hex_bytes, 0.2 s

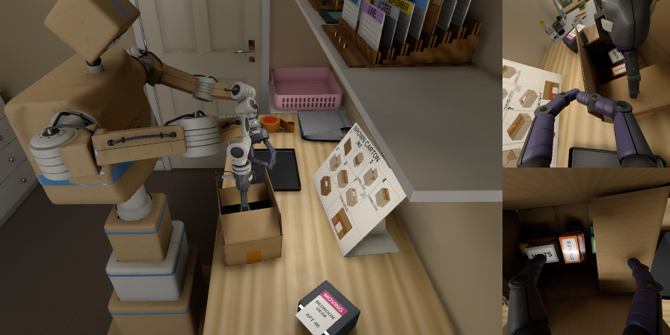R -33 752 807, 5 100 1, -1 -1 100, 126, tips 0 -71 146, 0 74 145. L 36 667 901, 27 58 -77, -92 40 -2, 0, tips 0 -6 135, 0 -16 147. Base. Camera 872, -1 60 80, 100 2 0

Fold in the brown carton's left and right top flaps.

7FD7F680380080080018E80080080080080080080380E7FC800800800AFB800880804800800800800800800
